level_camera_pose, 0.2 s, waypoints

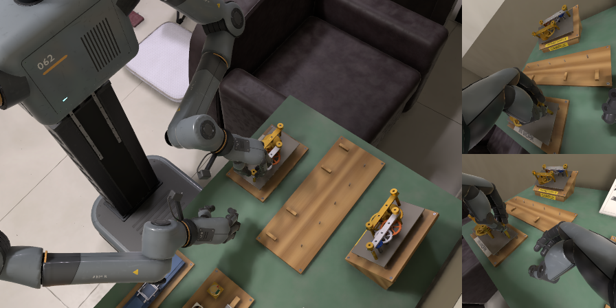R -102 1095 420, 7 74 67, 95 16 -28, 30, tips 17 23 123, 26 70 125, 6 70 125, -15 71 121. L -16 1062 514, 7 100 -1, -100 7 -5, 7, tips 17 -35 123, 24 -57 124, 6 -59 124, -14 -43 56. Base. Camera 1158, -6 88 47, 100 7 0
R475774355507574567595516472030t500500500i500500500m500500500r500500500 L496765378507600499400507495007t500500500i500500500m500500500r500500500 B500500500

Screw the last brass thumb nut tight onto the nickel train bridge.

R475774355507575566595516472030m500499500 L496766379503600498409503542000t500491497i500504499m500505498
